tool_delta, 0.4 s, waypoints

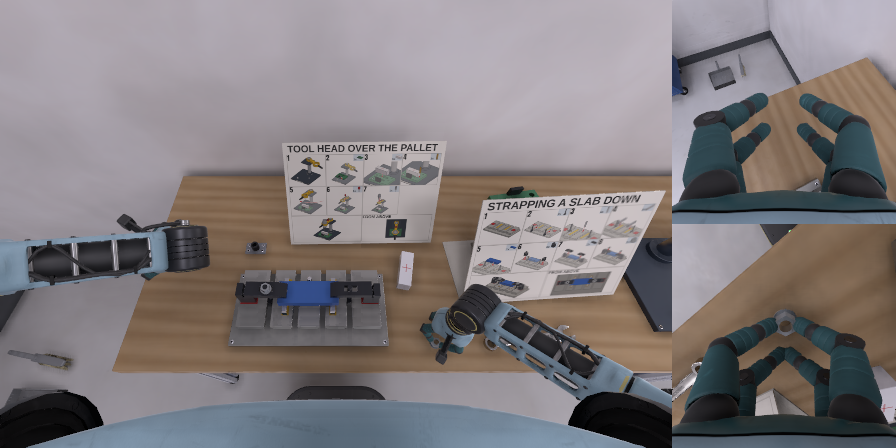R 255 759 162, 0 100 0, -84 0 55, 12, tips 19 -12 130, 19 16 130, -19 6 130, -19 -4 131. L -389 559 292, -69 65 32, 42 0 91, 30, tips 18 23 131, 19 -23 131, -19 -23 131, -19 23 131. Base. Head 0 57. Camera 1588, 0 84 54, 100 0 0

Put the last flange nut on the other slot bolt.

R514543443498484468488t500522488i500464478m500467474r500535472 L500500500500500500499i500500500m500500500r500500500 B500500500
